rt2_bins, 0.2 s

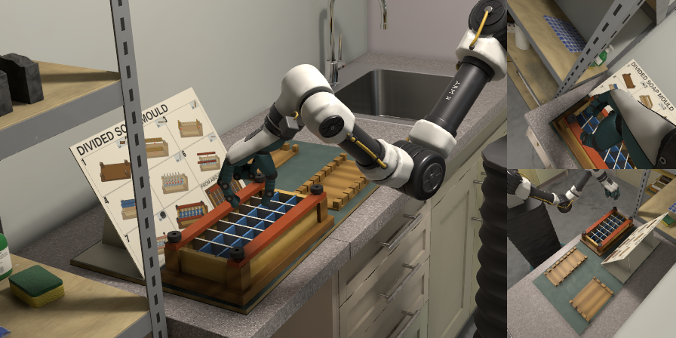R 546 -344 207, 0 0 -100, 61 -79 0, 38, tips 15 20 124, 24 73 125, 6 74 126, -10 41 66, -22 39 60. Base. Camera 1407 628 815, -62 -68 -39, -73 69 -6

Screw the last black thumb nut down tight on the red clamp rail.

1 128 128 128 128 128 128 155 128 128 128 128 128 128 128 128 128 128 128 128 128 128 128 128 128 128
